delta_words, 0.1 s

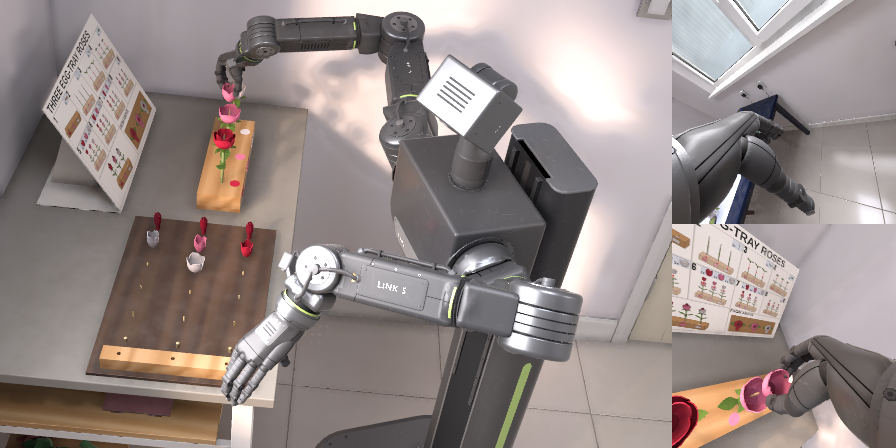R -127 1163 1807, 0 100 0, -65 0 76, 30, tips 13 17 104, 20 58 105, 5 59 105, -8 35 49, -18 34 44. L -12 1049 878, 0 100 0, 80 0 60, 81, tips 13 10 103, 18 -89 104, 3 -90 105, -11 -90 102, -24 -88 86. Base. Camera 1402, 6 65 76, 100 -10 0

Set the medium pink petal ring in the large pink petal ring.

R down 17 near 2 cw 2 close 15t502508499i499497500m500496499r500501499l500500500 L right 0 B500500500
